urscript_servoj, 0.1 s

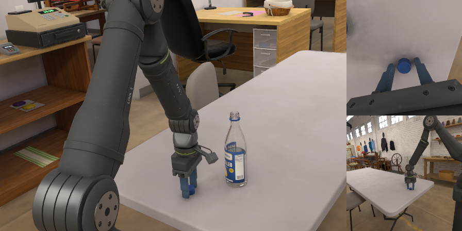R joints -15 47 101 0 32 -89, 477 121 13, 0 0 -100, -97 -23 0, 48. Camera -300 -516 672, 70 60 -38, 62 -78 -9
servoj([-0.2583, 0.8137, 1.7652, 0.0009, 0.5627, -1.5458])
rq_move(143)

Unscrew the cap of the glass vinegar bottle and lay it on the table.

servoj([-0.2584, 0.8023, 1.7670, 0.0008, 0.5722, -1.5457])
rq_move(131)
